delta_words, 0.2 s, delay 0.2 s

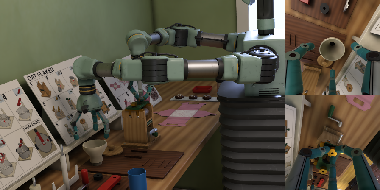R -46 488 1869, 0 100 0, 86 0 -51, 18, tips 0 -17 143, 14 7 144, -15 9 144. L -229 535 1604, 0 100 0, -90 0 -44, 106, tips 0 62 147, 53 -31 147, -52 -30 147. Base. Camera 670, -2 25 97, 100 9 0

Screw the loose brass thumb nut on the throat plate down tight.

R left 1 up 1 near 1 cw 60 close 15t500522486i468488477m530480475 L right 0 open 1t500500500i500500500m500500500 B500500500
